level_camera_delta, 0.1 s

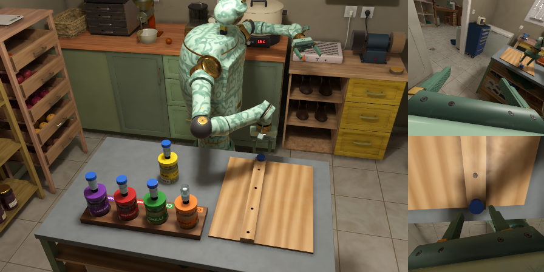R 227 1046 1354, 0 100 0, -100 0 4, 57. L 559 859 1959, 27 34 -90, -96 -1 -29, 110. Base. Camera 1125, -2 58 82, 100 3 0

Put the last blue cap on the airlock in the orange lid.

R500505499 L500500500 B500500500
